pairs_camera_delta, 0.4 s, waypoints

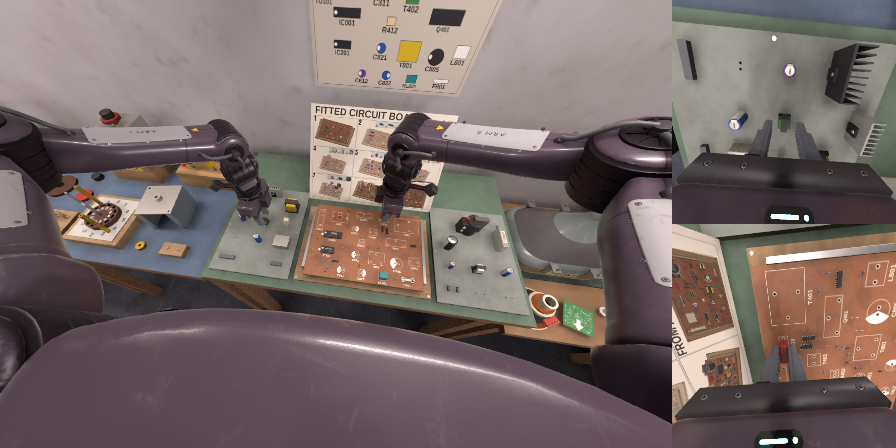R 152 -27 686, 0 52 86, -15 85 -51, 11. L -231 -23 711, 0 52 85, 15 -84 52, 33. Base. Camera 632, 0 -52 -86

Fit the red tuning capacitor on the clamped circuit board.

R: position x=+0 y=+5 z=+8 rotation rx=+0.0 ry=-0.1 rz=+0.1 grip=-10 | L: position x=+0 y=+8 z=+12 rotation rx=+0.1 ry=+0.1 rz=+0.0 | base forward=+0 left=+0 turn_left=+0.0
